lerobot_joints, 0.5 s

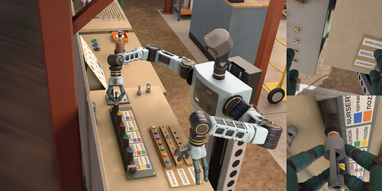R joints 88 76 -79 101 -71 82 50, 480 -309 1019, 14 39 -91, -91 40 3, 21, tips 19 -18 129, 19 19 130, -19 4 125, -19 -4 125. L joints 135 65 -117 86 -73 106 -70, 462 400 1126, 0 0 -100, 0 -100 0, 112, tips 19 66 131, 19 -66 131, -19 -66 131, -19 66 131. Torso joints 677. Base. Camera 1113 1166 2076, -40 -74 -54, -89 45 5
{"right_j1.pos": 88.5, "right_j2.pos": 75.9, "right_j3.pos": -78.6, "right_j4.pos": 100.9, "right_j5.pos": -71.4, "right_j6.pos": 82.4, "right_j7.pos": 49.6, "right_grip.pos": 19, "right_thumb_x.pos": 18.6, "right_thumb_y.pos": -18.5, "right_thumb_z.pos": 129.0, "right_index_x.pos": 18.6, "right_index_y.pos": 18.9, "right_index_z.pos": 130.3, "right_middle_x.pos": -18.6, "right_middle_y.pos": 4.4, "right_middle_z.pos": 125.2, "right_ring_x.pos": -18.6, "right_ring_y.pos": -4.5, "right_ring_z.pos": 125.2, "left_j1.pos": 135.2, "left_j2.pos": 64.6, "left_j3.pos": -116.7, "left_j4.pos": 86.4, "left_j5.pos": -72.6, "left_j6.pos": 106.0, "left_j7.pos": -70.2, "left_grip.pos": 100, "left_thumb_x.pos": 18.6, "left_thumb_y.pos": 66.1, "left_thumb_z.pos": 131.0, "left_index_x.pos": 18.6, "left_index_y.pos": -66.1, "left_index_z.pos": 131.0, "left_middle_x.pos": -18.6, "left_middle_y.pos": -66.1, "left_middle_z.pos": 131.0, "left_ring_x.pos": -18.6, "left_ring_y.pos": 66.1, "left_ring_z.pos": 131.0, "t1.pos": 677.1, "forward.pos": 0.0, "left.pos": 0.0, "turn_left.pos": 0.0}

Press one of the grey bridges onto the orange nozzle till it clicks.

{"right_j1.pos": 85.1, "right_j2.pos": 76.6, "right_j3.pos": -80.1, "right_j4.pos": 101.6, "right_j5.pos": -72.8, "right_j6.pos": 78.1, "right_j7.pos": 48.1, "right_grip.pos": 6, "right_thumb_x.pos": 18.6, "right_thumb_y.pos": 17.0, "right_thumb_z.pos": 105.7, "right_index_x.pos": 18.6, "right_index_y.pos": -33.0, "right_index_z.pos": 80.8, "right_middle_x.pos": -18.6, "right_middle_y.pos": -31.5, "right_middle_z.pos": 88.2, "right_ring_x.pos": -18.6, "right_ring_y.pos": 31.5, "right_ring_z.pos": 88.2, "left_j1.pos": 135.2, "left_j2.pos": 64.6, "left_j3.pos": -116.7, "left_j4.pos": 86.3, "left_j5.pos": -72.6, "left_j6.pos": 106.0, "left_j7.pos": -70.2, "left_grip.pos": 100, "left_thumb_x.pos": 18.6, "left_thumb_y.pos": 66.1, "left_thumb_z.pos": 131.0, "left_index_x.pos": 18.6, "left_index_y.pos": -66.1, "left_index_z.pos": 131.0, "left_middle_x.pos": -18.6, "left_middle_y.pos": -66.1, "left_middle_z.pos": 131.0, "left_ring_x.pos": -18.6, "left_ring_y.pos": 66.1, "left_ring_z.pos": 131.0, "t1.pos": 677.1, "forward.pos": -0.2, "left.pos": 0.0, "turn_left.pos": 0.0}
